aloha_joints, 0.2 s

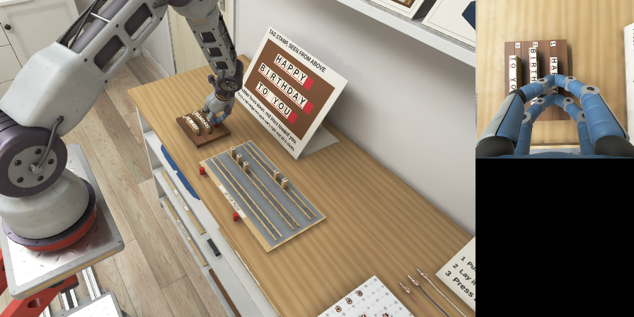R joints -19 58 96 58 29 -32, 747 301 60, 0 43 -90, 100 -1 -1, 0, tips 18 -4 145, 18 5 146, -18 3 145, -18 -6 146. Torso joints 540. Base. Camera 294 -554 834, 38 59 -72, 85 -53 1
[-0.339, 1.018, 1.681, 1.009, 0.502, -0.563, 0.00, 0.018, -0.004, 0.145, 0.018, 0.005, 0.146, -0.018, 0.003, 0.145, -0.018, -0.006, 0.146, 0.540, 0.000, 0.000, 0.000]

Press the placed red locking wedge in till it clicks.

[-0.339, 1.006, 1.688, 1.003, 0.507, -0.557, 0.00, 0.018, 0.020, 0.129, 0.018, -0.032, 0.119, -0.018, -0.032, 0.119, -0.018, 0.031, 0.119, 0.540, 0.000, 0.000, 0.000]
